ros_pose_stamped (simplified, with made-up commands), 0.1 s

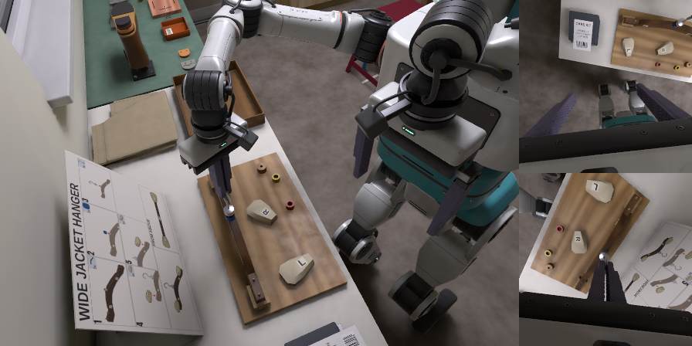R 520 -213 207, 6 -2 -100, 99 11 6, 4. L 373 85 359, 0 0 -100, 0 -100 0, 128. Base. Camera 698 237 820, -33 -54 -77, -79 61 -9
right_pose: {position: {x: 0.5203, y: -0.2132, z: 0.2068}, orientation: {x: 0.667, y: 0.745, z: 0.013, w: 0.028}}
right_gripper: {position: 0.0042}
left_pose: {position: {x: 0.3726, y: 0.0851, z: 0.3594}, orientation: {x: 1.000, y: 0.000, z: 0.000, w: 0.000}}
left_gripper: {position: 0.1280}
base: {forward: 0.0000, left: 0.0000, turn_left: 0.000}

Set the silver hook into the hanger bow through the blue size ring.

right_pose: {position: {x: 0.5202, y: -0.2136, z: 0.2040}, orientation: {x: 0.667, y: 0.745, z: 0.013, w: 0.028}}
right_gripper: {position: 0.0000}
left_pose: {position: {x: 0.3725, y: 0.0850, z: 0.3594}, orientation: {x: 1.000, y: 0.000, z: 0.000, w: 0.000}}
base: {forward: -0.0001, left: 0.0000, turn_left: 0.000}
